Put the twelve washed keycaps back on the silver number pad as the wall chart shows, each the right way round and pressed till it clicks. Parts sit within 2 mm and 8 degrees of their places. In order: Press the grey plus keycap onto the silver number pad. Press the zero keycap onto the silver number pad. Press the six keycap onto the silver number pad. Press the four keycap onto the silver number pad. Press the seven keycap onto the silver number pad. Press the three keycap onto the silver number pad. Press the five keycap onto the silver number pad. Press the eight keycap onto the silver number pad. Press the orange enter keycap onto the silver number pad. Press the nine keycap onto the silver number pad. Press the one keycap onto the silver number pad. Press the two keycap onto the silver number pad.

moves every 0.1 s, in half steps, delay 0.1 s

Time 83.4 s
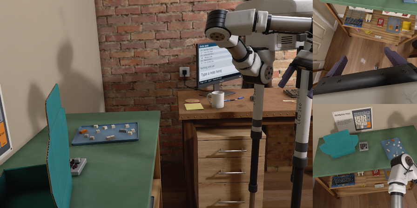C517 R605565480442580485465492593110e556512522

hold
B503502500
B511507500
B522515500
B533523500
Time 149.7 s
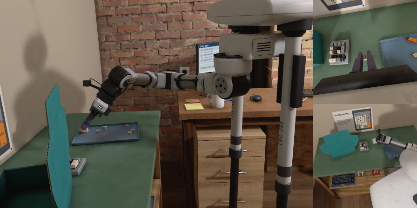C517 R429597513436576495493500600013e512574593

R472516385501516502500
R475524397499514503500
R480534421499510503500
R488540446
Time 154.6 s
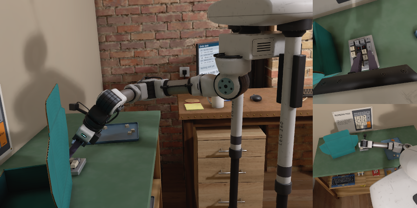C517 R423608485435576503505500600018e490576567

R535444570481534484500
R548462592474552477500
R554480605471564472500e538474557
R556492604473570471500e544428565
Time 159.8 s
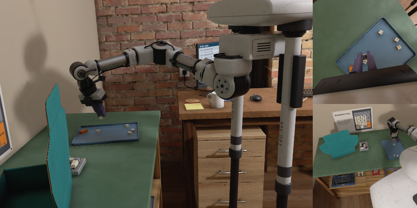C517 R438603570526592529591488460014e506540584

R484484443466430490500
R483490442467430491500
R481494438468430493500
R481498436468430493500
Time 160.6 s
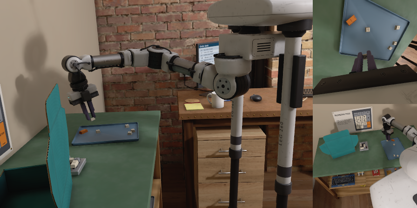C517 R430599546518598508578481560014e500544580

R485502432471428505500
R484502434472428507500
R486500434474428510500
R486500434475428512500
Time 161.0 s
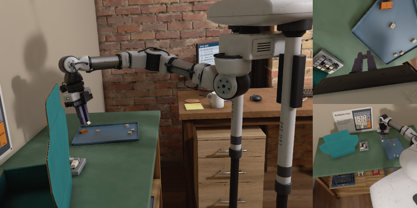C517 R427599532514599496539498592014e497547577

R488500433474428515500
R487498431474428515500
R488500433476430516500
R488498433478430519500
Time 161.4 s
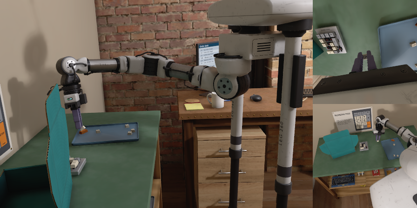C517 R424599519510598485489516598014e494552574

R490500434477430522500
R490498434478430524500
R492502433479430526500
R493502435480430527500
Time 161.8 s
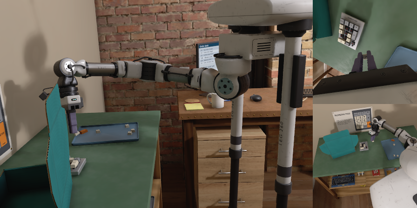C517 R422598505506596474441524577014e491557571

R494504436481430529500
R492506437482432531500
R491514435482438533500
R492520433485444529500
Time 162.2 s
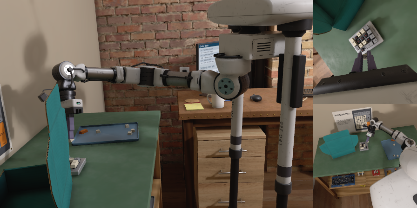C517 R421599492502593463409516537014e489563567

R492530437489458523500
R493538448493472517500
R494538469
R498528486499496503500
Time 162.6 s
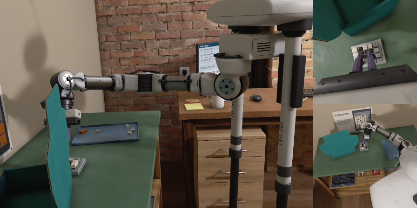C517 R419605480498590456400501506014e487569562

R498514496
hold
hold
hold
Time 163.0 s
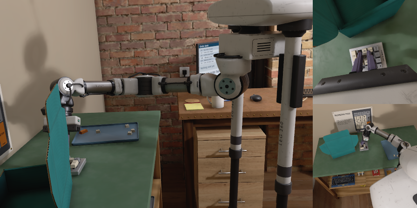C517 R419608478498590456400500504014e486571561

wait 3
R503506501
R503510501
R500514500
R500512500
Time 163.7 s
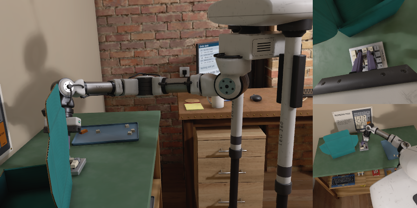C517 R419610478498590456400500505014e487572562

R500510500
R500508500
R500506500
R502508499
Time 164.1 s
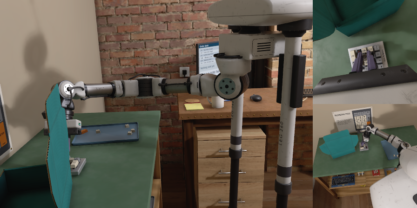C517 R419612478498590456400500504014e487573562

R502508499
R499510498
R499512498
R499516498
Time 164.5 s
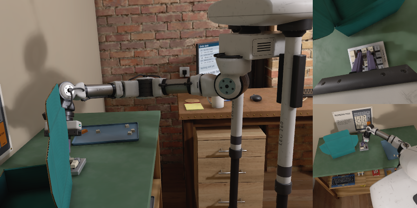C517 R419612478498590455400500504014e487573562

hold
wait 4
R500508500
R500502500500500500510
R500500500500500500505
